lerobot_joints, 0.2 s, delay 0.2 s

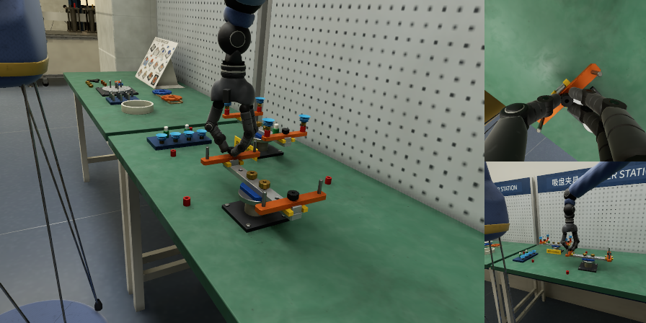R joints 101 50 -123 128 -67 -11 -149, 561 -278 131, 2 -2 -100, 69 -73 3, 11, tips 0 -18 176, 15 15 177, -15 16 178. Torso joints 830. Base. Camera 152 -1046 446, 46 80 -38, 88 -48 6
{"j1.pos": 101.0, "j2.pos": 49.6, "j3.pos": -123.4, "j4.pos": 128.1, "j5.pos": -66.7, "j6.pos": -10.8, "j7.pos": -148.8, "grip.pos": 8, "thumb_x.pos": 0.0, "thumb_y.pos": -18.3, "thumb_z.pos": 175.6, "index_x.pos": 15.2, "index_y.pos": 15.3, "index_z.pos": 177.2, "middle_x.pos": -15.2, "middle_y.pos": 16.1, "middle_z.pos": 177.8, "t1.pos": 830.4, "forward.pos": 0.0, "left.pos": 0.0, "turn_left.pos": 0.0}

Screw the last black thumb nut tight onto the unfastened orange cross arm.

{"j1.pos": 98.9, "j2.pos": 49.7, "j3.pos": -121.2, "j4.pos": 127.2, "j5.pos": -68.3, "j6.pos": -10.3, "j7.pos": -109.6, "grip.pos": 0, "thumb_x.pos": 0.0, "thumb_y.pos": -11.2, "thumb_z.pos": 173.4, "index_x.pos": 15.2, "index_y.pos": 10.3, "index_z.pos": 175.2, "middle_x.pos": -15.2, "middle_y.pos": 9.4, "middle_z.pos": 175.7, "t1.pos": 833.9, "forward.pos": 0.1, "left.pos": 0.0, "turn_left.pos": 0.0}
